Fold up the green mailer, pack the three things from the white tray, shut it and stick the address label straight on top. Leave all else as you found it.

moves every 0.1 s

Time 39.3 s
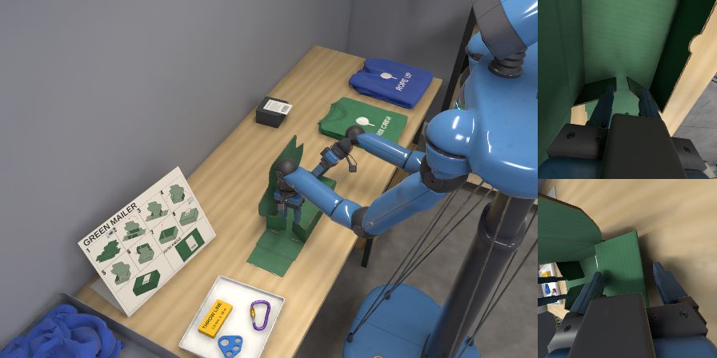C544 R548845610437574479539554575082e650799577 L524843554510599495588489454042e578789504

hold
R499502501501500499500
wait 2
R497500502499500500500
R496497503497500501482
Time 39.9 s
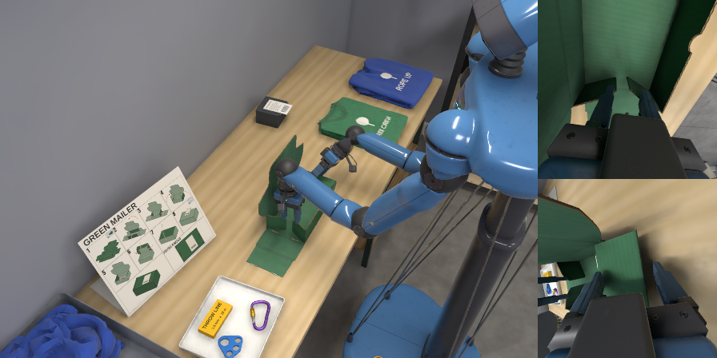C544 R547845610436574478538555574082e650799578 L524843554510599495588489454042e578789504

R496497503
hold
R499501500500500500500
hold
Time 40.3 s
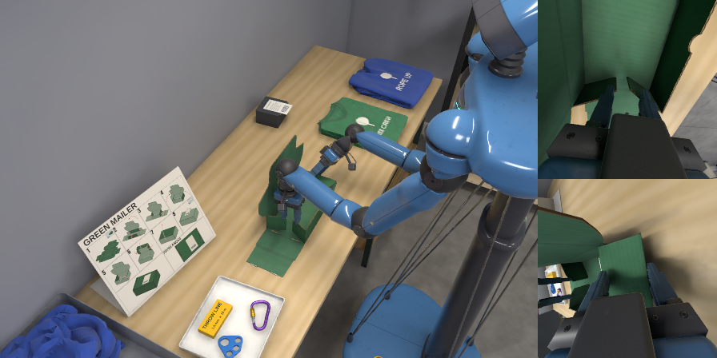C544 R547844611436573477538557573065e649799578 L524843554510599495588489454042e578789504

hold
R498501499
R496498494502500499500
R493494489505500497492
